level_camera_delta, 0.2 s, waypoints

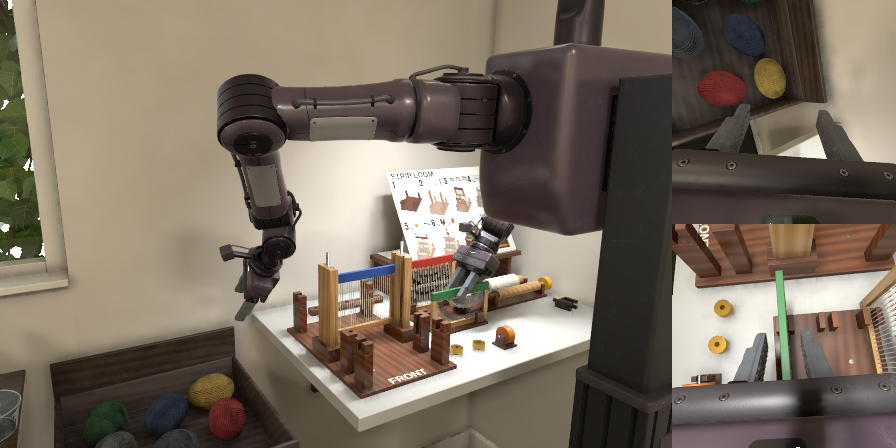R 308 433 1191, -56 77 -31, -49 0 87, 34. L -214 400 1035, -48 79 38, -15 -50 85, 70. Base. Camera 537, 0 21 98, 100 0 0

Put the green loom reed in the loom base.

R500500500500500501466 L500500500499499500500 B500500500
